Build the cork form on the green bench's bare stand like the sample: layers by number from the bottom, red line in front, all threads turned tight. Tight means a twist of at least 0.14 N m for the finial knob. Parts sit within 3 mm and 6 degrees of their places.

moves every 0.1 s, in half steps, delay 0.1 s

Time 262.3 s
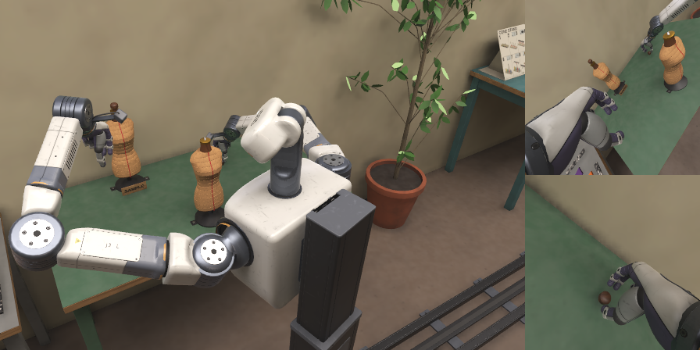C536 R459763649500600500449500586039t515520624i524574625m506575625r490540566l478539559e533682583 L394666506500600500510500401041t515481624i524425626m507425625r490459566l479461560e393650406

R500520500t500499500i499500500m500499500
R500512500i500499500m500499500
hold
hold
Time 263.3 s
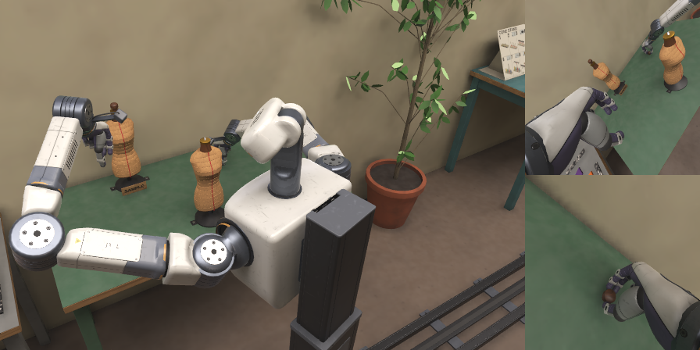C536 R459765649500600500449500586022t515527625i524565626m506564626r490540566l478539559e532683583 L394665506500600500510500401041t515481624i524425626m507425625r490459566l479461560e393650406

Rt501507498i499499499m500498498r500500498l501500498
Rt501511496i499497498m500497497r500500497
Rt501510497l501500497
Rt500510498i499494499m500494499r500500497
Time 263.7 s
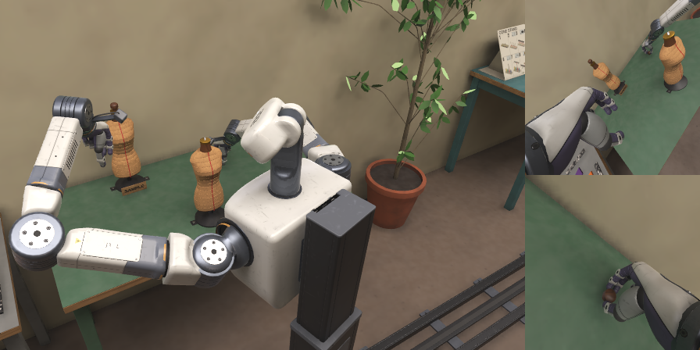C536 R459765649500600500449500586021t515529624i524565625m506565625r490540563l479539557e532683583 L394665506500600500510500401041t515481624i524425626m507425625r490459566l479461560e393650406

R500494500m500494499r500500497l501500498
R500486500l500500498
R499470498500498500500r500500497l500500498
R499452496500496500500
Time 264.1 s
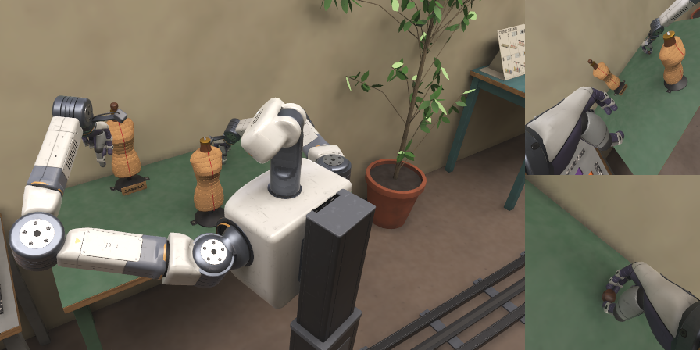C536 R459763649500600500448500586021t515529624i523565625m506564625r490540560l479539555e533682583 L394665506500600500510500401041t515481624i524425626m507425625r490459566l479461560e393650406

R499438483500488500500r500501497l500501498
R501432469500476500500
R500432454500466500500
R499432450500462500500r499501498l500501498e552460505
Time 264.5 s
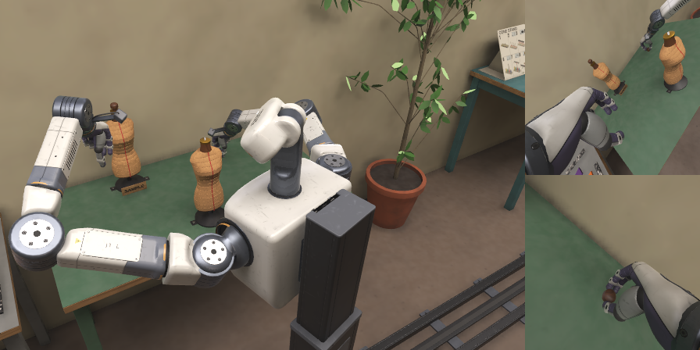C536 R459749644500600500436500577021t515529624i523565625m506564625r490541558l479540553e542674585 L394665506500600500510500401041t515481624i524425626m507425625r490459566l479461560e393650406

R497432448500462500500e544464504
R499434450500462500500e540470502
R497436448499460498500i500495499r500502499l500501499
R499436450497460500500
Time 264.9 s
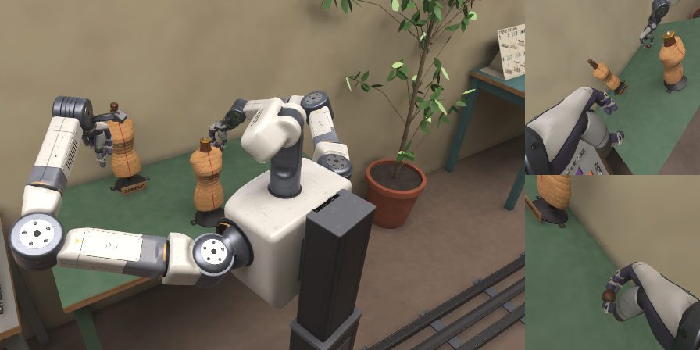C536 R459736633500600501418500557021t515529624i523565625m506564625r490542556l478541551e551668585 L394666506500600500510500401041t515481624i524425626m507425625r490459566l479461560e393650406

R497434448498460501500
R499432450498462501500
R500432449499462498500
R499434450499462498500
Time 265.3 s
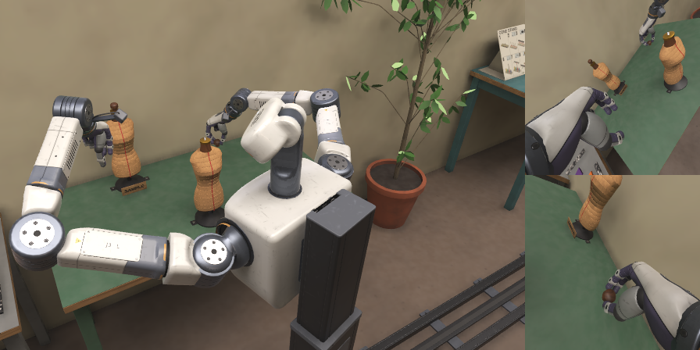C536 R458723623500600500406500533021t515529624i524564626m506564625r490543556l478542550e557665584 L394665506500600500510500401041t515481624i524425626m507425625r490459566l479461560e393650406

R497434448500460500500e510480497
R497434448498460501500
R497434448497460500500
R499436450499462498500
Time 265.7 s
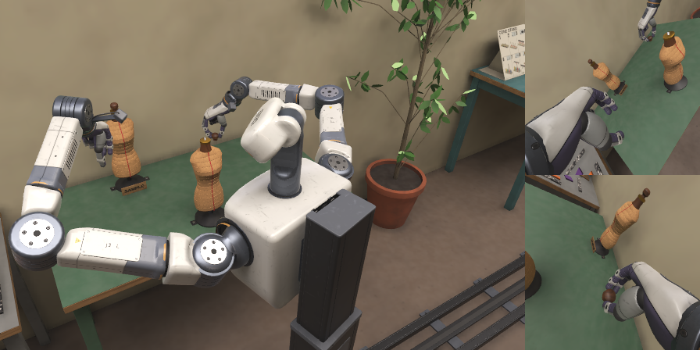C536 R458707611500600500400500502021t515529624i524564626m506564625r490543556l478542550e558662584 L394665506500600500510500401041t515481624i524425626m507425625r490459566l479461560e393649406

R497436451500462500500
R499434450500462500500
R497434448499460498500
R497434448499460498500e481474495
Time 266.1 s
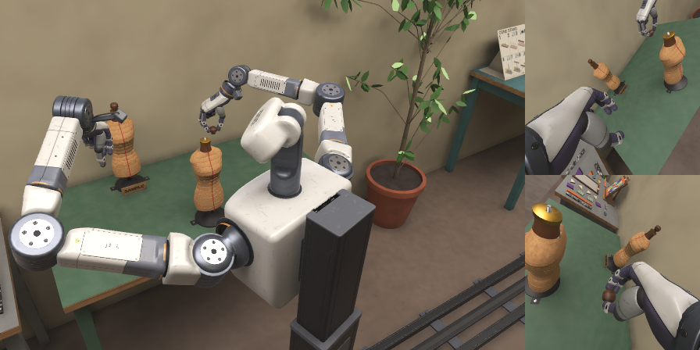C536 R457696602500600501402500479021t515529624i524564626m506564625r490543556l478542550e557659583 L394665506500600500510500401041t515481624i524425626m507425625r490459566l479461560e393650406

R497434448499462498500
R497436448500462500500
R498440446498462501500
R498448440497462500500
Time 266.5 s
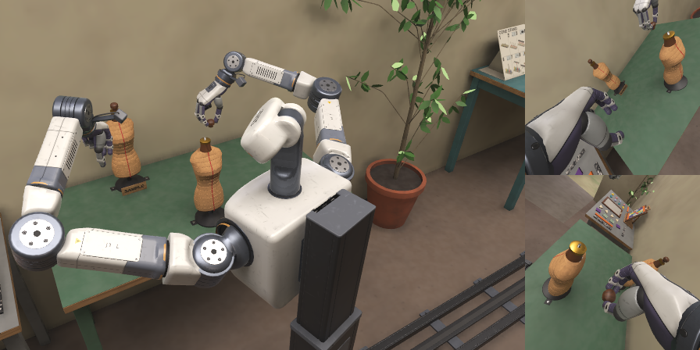C536 R457681590499600500413499450021t515529624i524564626m506564625r490543556l478542550e552655583 L394665506500600500510500401041t515481624i524425626m507425625r490459566l479461560e393650406

R498456433499462498500
R496464424500460500500
R497478418500462500500e481486495
R497492413499466498500
